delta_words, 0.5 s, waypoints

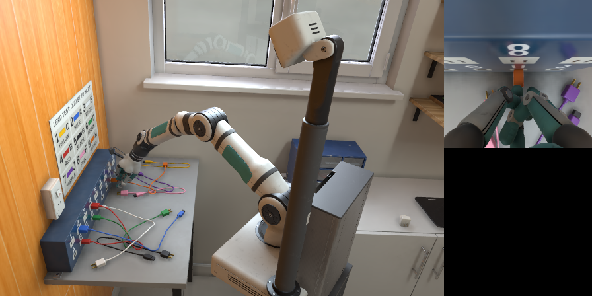R -413 909 1316, -54 84 0, 68 44 59, 22, tips 0 24 108, -22 9 82, 15 20 145, 4 -7 129, -24 -8 147. Base. Camera 944, 3 48 88, 100 -5 0

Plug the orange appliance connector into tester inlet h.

R right 13 up 22 near 3 ccw 1 open 6t500504492i503498512m500500501r505496493l501500500 B500500500
